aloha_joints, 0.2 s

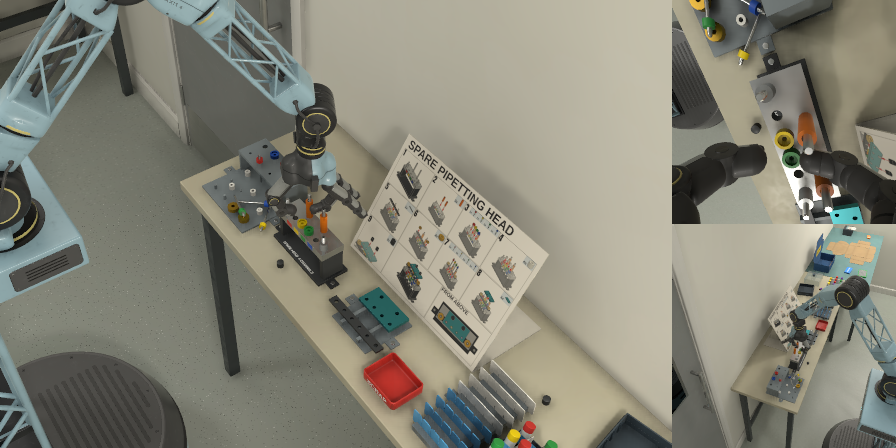R joints 9 35 -14 109 12 44 -8, 623 -201 128, -10 4 -99, 92 -37 -11, 28, tips 0 -27 158, 30 122 159, 0 24 160, -30 124 157. Torso joints 518. Base. Camera -86 -1351 1509, 39 57 -72, 82 -57 0
[0.154, 0.611, -0.243, 1.900, 0.202, 0.764, -0.140, 0.18, 0.000, -0.027, 0.158, 0.030, 0.122, 0.159, 0.000, 0.024, 0.160, -0.030, 0.124, 0.157, 0.518, 0.000, 0.000, 0.000]

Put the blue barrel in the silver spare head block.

[0.104, 0.557, -0.256, 1.901, 0.190, 0.804, -0.074, 0.19, 0.000, -0.028, 0.158, 0.030, 0.125, 0.156, 0.000, 0.024, 0.160, -0.030, 0.124, 0.157, 0.518, 0.000, 0.000, 0.000]
